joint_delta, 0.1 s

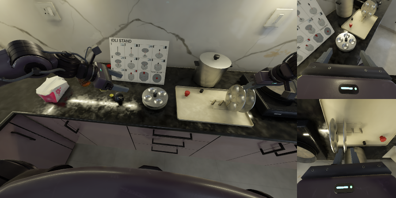R joints 96 74 -82 89 -82 -4 100, 555 -453 1065, 39 0 -92, -7 100 -3, 24. L joints -30 101 36 127 -37 20 88, 474 164 1114, 38 -66 -64, -87 -50 0, 90. Torso joints 743. Base. Head 6 52. Camera 130 7 1447, 61 7 -79, 11 -99 0

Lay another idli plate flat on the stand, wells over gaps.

R498499503476498501521500 B500500500
